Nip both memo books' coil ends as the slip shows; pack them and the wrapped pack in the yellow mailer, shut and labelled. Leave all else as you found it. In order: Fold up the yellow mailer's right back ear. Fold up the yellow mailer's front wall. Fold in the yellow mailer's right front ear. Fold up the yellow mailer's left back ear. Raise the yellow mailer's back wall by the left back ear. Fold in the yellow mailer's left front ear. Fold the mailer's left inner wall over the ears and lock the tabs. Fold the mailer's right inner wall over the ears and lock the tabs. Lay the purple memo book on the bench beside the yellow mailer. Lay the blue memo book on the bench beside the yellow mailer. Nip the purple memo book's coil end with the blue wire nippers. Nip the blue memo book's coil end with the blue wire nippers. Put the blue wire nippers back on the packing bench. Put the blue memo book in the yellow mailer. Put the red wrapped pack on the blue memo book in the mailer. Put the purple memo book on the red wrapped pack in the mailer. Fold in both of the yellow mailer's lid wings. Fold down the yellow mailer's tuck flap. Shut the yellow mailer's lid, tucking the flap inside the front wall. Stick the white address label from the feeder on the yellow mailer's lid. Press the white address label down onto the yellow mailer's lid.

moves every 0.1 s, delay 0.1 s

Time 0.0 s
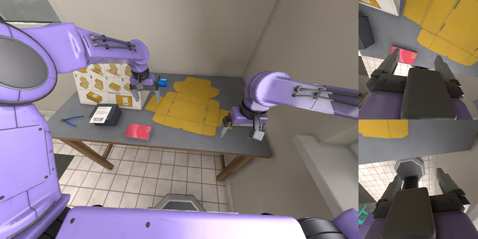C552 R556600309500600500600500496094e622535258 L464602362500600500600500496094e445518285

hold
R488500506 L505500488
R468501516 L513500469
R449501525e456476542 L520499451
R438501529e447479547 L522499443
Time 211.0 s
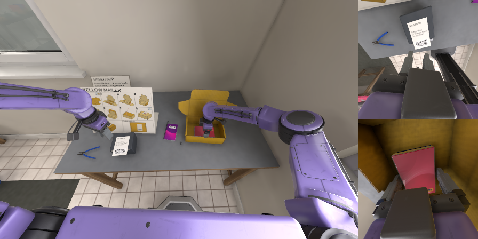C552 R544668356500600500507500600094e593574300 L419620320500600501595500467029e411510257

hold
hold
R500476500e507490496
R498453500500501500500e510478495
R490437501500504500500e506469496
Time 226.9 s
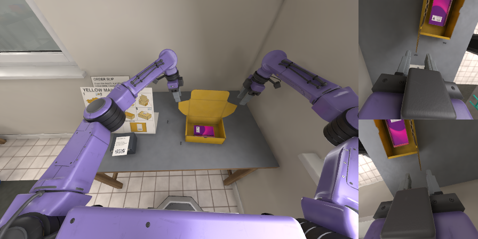C552 R587613372479598501508501600042e610559288 L502615379521598498492500400039e445571310

hold
R498509501 L502509500
R496519501 L503518501
R494527502e499512503 L505527501
R493528503e499514503 L505529502
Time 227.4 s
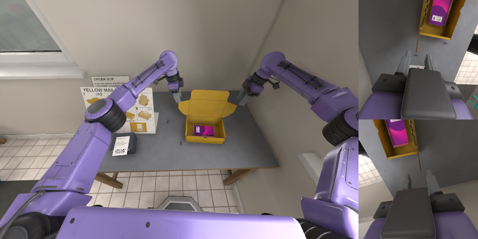C552 R587616372479598501508501600042e610559289 L502618380521598498492500400039e446572310

R492528503 L505529501
R493527503 L505527501
R495519501 L504519500
hold
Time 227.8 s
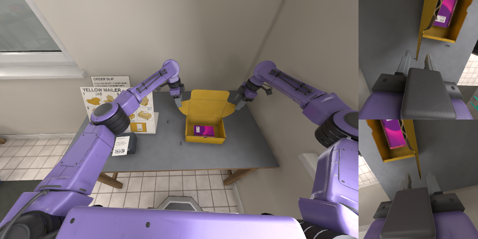C552 R584625373479598501508501600042e609564290 L504627380521598498492500400039e447576310

hold
R500500500501499500478 L500500499500500500485
hold
L499500500
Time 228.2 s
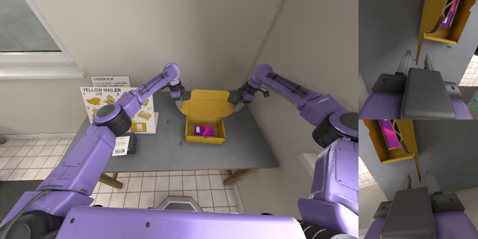C552 R584628373479598501508500600033e609565290 L504630380521598498492500400025e448577310

hold
R500500500500500500480 L500500500500500500485
L500499500
R500499499500502500500 L500499499500499500497
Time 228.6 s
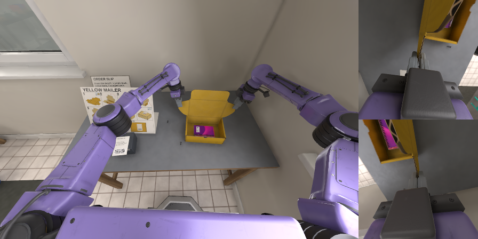C552 R584628374479598502507500600002e609565290 L504630380521598498492500400008e448577310

R498499496500508500500 L500499497500492500500
R497499493500515500500 L501499494500485500500e483503501
R496499490500519500500 L502500491501480500500e477504501
R495500489499521500500 L503500489500479500500
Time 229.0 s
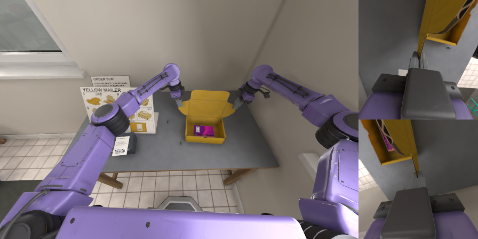C552 R583628373479598503514500599002e610564289 L504630379520598500499500400006e446577310

R495500490499522500500 L503500489500478499500
R494500490499522500500 L504499489500478499505
R494500490499522500500e510496488 L504499490500478499500
R495499490500522500500 L503500490500478500497
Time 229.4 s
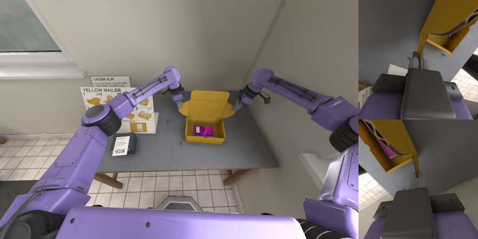C552 R582628369481598508539500592002e615561285 L505630376520598506525500403012e438578310

R494499490499522500500 L504501490501478498500
R492499492500522500500 L506502490502478496500e484501498
R491499493499522500500 L507503491503478495500
R490500493500522501500 L507504491504478494500
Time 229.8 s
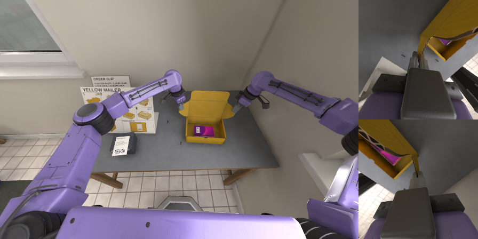C552 R581628366484598513561500579002e617559281 L506630373519597512549501413008e433576310

R490500493499522501500 L507505492504478494500
R490500493499522501500 L507505492504478494500
R490500493499522501500 L506505493504478495500e491500498
R490500494499521501500e499495499 L505506493504478495500
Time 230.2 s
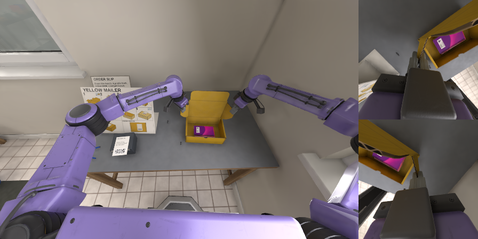C552 R578628364488598518580499560002e618557279 L508631370521595522570501428009e428576309

R491501494499520501500 L505507494506480495500
R491501496500518501500 L506508495508482495500
R491501496500517501500 L508507496511483496497
R491500497501516501500 L508507495511483496500
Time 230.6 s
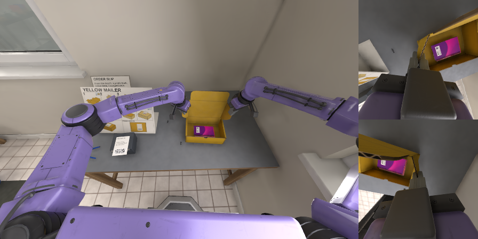C552 R575628362492598521592499539002e618554279 L510632368520592533585501447008e426576309

R491500497500516501500 L508507495511484496500
R492501497500515501500 L506508496510485496500
L504507498507490497500
R497501499
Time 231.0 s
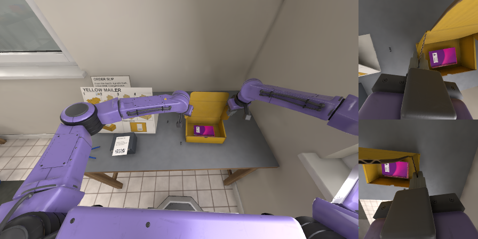C552 R573628361496597525598498521002e617551279 L512633367516586549593502464007e426575309

R501500502499497500500 L499500502498503501500
L498500503497504502505
hold
hold
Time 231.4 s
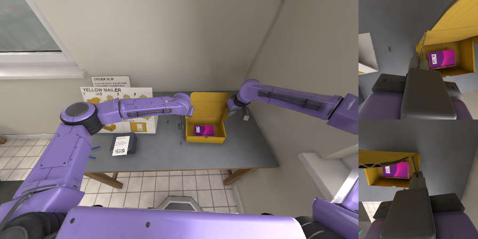C552 R572628361497597525598498519002e616551279 L513633366516585550594502466008e426574309

L500499500500500500497
hold
R499500499501501501500 L501500499501499499500
R498500499500503501500 L502503498502497499500
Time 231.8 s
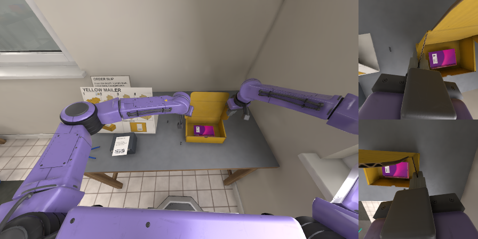C552 R573628361497597524598498520002e617551279 L512633366516586549594502465008e426574309

R496501498500507501500 L503506497505493498500
R494500497500511501500 L505507495508489497500
R492500496501515501500 L506507494510485496500e508506501
R492500496501516501500 L506507494511484496500
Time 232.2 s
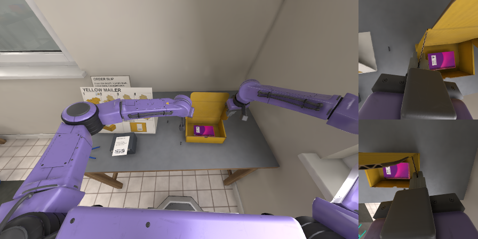C552 R572629361498597525599499513002e616550279 L513634366514583554596502472008e427574309

R492501496502515501500e496495502 L506506494511485496503
R493502495504513501500 L505507494510487497497
R494503494505510501500 L504506495510489498489
R495503493506509501500 L504505495509490499500
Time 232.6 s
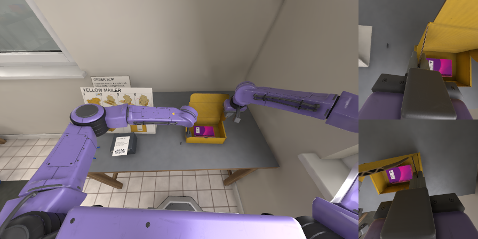C552 R569629360502596529600500495002e615548280 L515637364508575566599500489007e431577309

R496505492508507500500 L503507494511492499500
R497509488513505500500 L502510492516495499500
R498513485517501499500 L500513491520499499500
R500514484517497498500 L498514490520503500500
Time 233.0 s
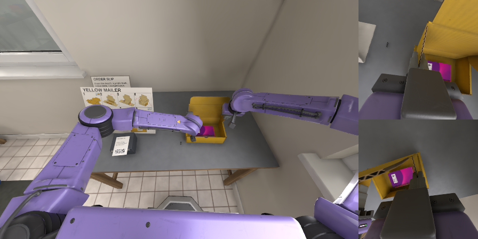C552 R568631357505592540599501486002e616547277 L516638362502566575600499499006e436579310

R501514485516494496500 L496514492518506500500e497515498
R501514487515493496500 L495514493517507501500
R500512489512494496500 L496513494514506501500
R500508493507496498500
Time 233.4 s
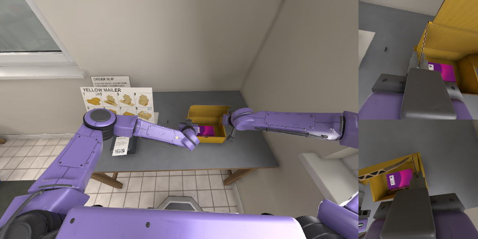C552 R568635353505580560600501490002e622551272 L516642360506546588600499493006e435583309

hold
L499504498500500501500
L499503499
hold
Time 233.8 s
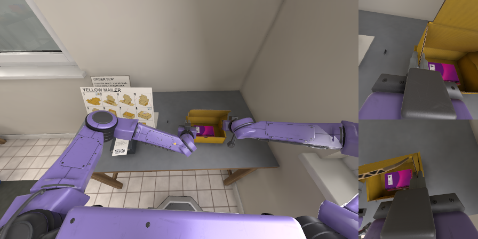C552 R568637351505575566600500493002e624554271 L515644359508539592600500491006e435585309

hold
R499500500498499500528
hold
hold
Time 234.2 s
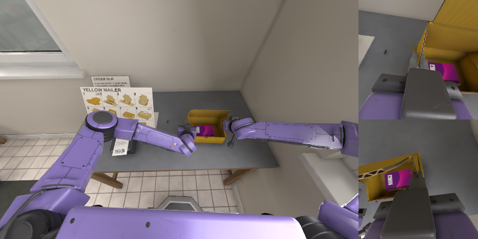C552 R568637351505575566600500493004e624554271 L515644359508539592600501491006e435585309

hold
R499494496
R499482486
R500471477498498500503
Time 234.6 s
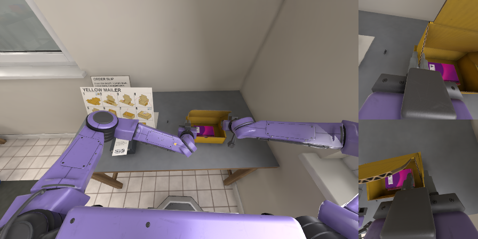C552 R568637350504576565600499494030e624554270 L515644359508539592600501491006e435585309

R504465474496493499500
R507465476494487499500
R509465478492482499500e522518451
R509466480491480499506
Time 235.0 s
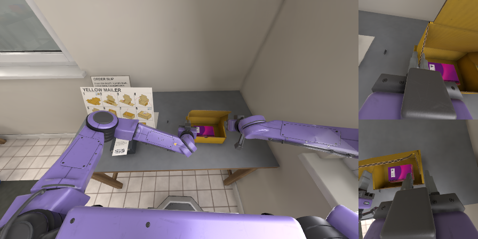C552 R570626343501578563600499501033e630553259 L515644359508539592600501491006e435585309

R509467482491479499500
R507469485491478499503
R502472490492478499500
R497476496494477498505
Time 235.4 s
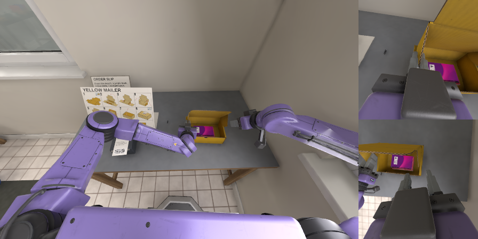C552 R573615336487584553597499525042e635562245 L515644359508539592600501491006e435585309

R491480502496477498500
R487483508497477498504
R483485512497478498500
R482486514498478498504
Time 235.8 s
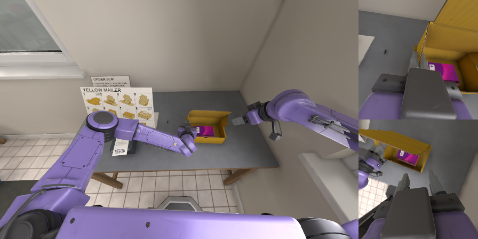C552 R571608336476587543587499550051e635559245 L515644359508539592600501491006e435585309

R480487514498477498500
R481487514498477499505
R481487514498477499500
R481487515499478499504
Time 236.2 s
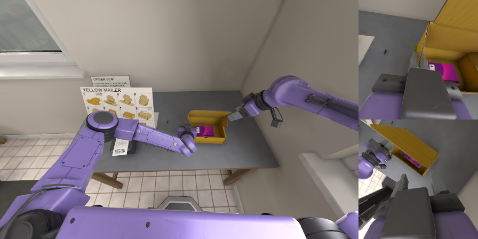C552 R564603340468589533570499571060e630549253 L515644359508539592600501491006e435585309

R480488516499477498500
R478491519499478498500
R474496524499477497500
R470503531500478496504e468495545
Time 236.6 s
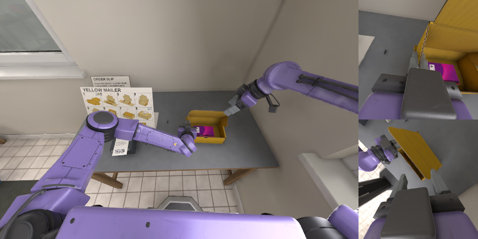C552 R558599346462590522549500587064e624544263 L515644359508539592600501491006e435585309

R465509537500478495500e461499551
R463514542501479494500e454505554
R461516545501479494500
R466515539502482495500
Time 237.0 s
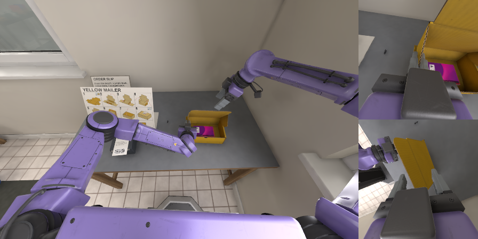C552 R547601357463592511524499597068e611542280 L515644358508539592600501491006e435585309

R477509525501488497500
R490504511501495499503
hold
hold
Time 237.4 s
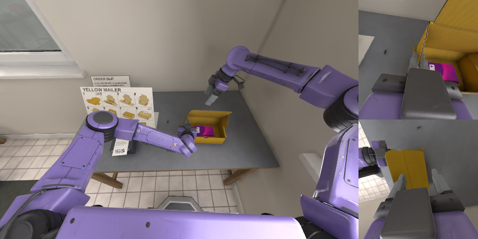C552 R538605367465594505507498600071e599545291 L516644358509539592600501490006e436585309

hold
R500500501
hold
hold
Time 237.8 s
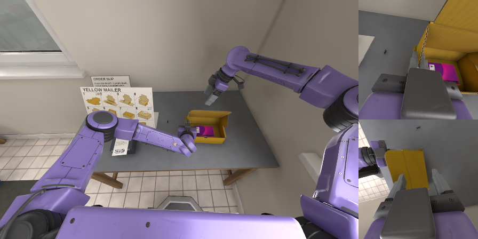C552 R538605367465594506507497600071e599545291 L515644358509539592600501490006e435585309

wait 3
R500501501
hold
hold
R499500501
hold
hold
R500504491501499500500
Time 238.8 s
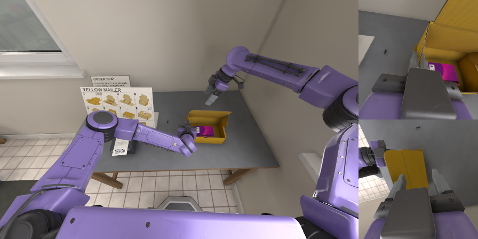C552 R538605367465594506508497600071e598545291 L515644358509539592600501490006e435585309

R500508483502498500500
R500512476503498500500
R500513476503498500500
R499516478
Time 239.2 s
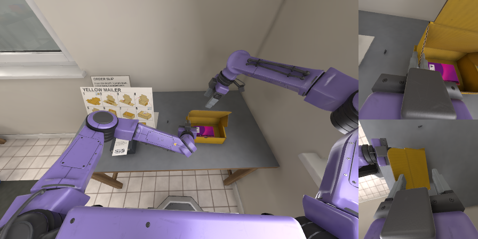C552 R538607363465593507506495600071e602545289 L515644358509539592600501490006e435585309

R499520481
R499525485
R500528489
R500531494497500500500e502513505
